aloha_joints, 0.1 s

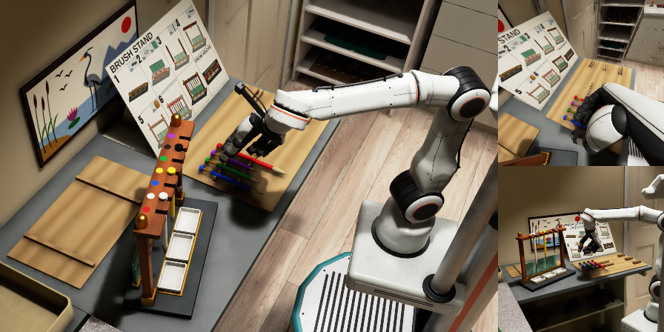R joints -28 -8 103 -58 90 117, 561 127 1049, 55 25 -80, -6 -94 -34, 19, tips 21 46 176, 33 87 178, 9 87 178, -14 57 94, -30 55 84. Torso joints 341. Base. Camera 295 1187 2159, 13 -67 -73, -96 -26 7
[-0.496, -0.144, 1.794, -1.015, 1.579, 2.034, 0.14, 0.021, 0.046, 0.176, 0.033, 0.087, 0.178, 0.009, 0.087, 0.178, -0.014, 0.057, 0.094, -0.030, 0.055, 0.084, 0.341, 0.000, 0.000, 0.000]

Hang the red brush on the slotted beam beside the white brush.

[-0.347, -0.118, 1.743, -0.895, 1.633, 1.781, 0.14, 0.021, 0.047, 0.176, 0.033, 0.087, 0.178, 0.009, 0.087, 0.178, -0.014, 0.057, 0.094, -0.030, 0.055, 0.084, 0.341, 0.000, 0.000, 0.000]
